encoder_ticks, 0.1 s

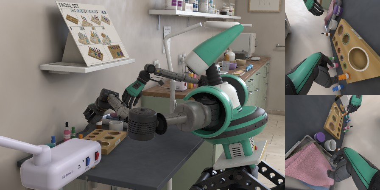R joints 104 62 -71 98 -88 72 130, 615 -261 892, 34 -28 -90, 25 95 -20, 26, tips 15 26 124, 21 68 125, 4 67 125, -13 67 122, -27 70 109. L joints 106 65 -82 113 71 -48 -26, 627 190 877, 57 23 -79, -37 93 0, 18, tips 15 -24 124, 16 -70 126, 6 -43 74, -10 -40 66, -21 -39 60. Torso joints 111. Base. Camera -240 1652 1343, 38 -91 -18, -92 -39 2
3232,2755,1240,3160,1052,2868,3527,26,15,26,124,21,68,125,4,67,125,-13,67,122,-27,70,109,3254,2783,1114,3335,2859,1497,1752,18,15,-24,124,16,-70,126,6,-43,74,-10,-40,66,-21,-39,60,111,0,0,2048

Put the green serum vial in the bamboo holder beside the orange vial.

3232,2756,1240,3160,1052,2868,3526,26,15,26,124,21,67,125,4,67,125,-13,68,122,-27,69,109,3262,2727,1117,3314,2810,1463,1824,18,16,-24,124,15,-69,125,6,-44,74,-10,-40,66,-21,-39,60,111,0,0,2048
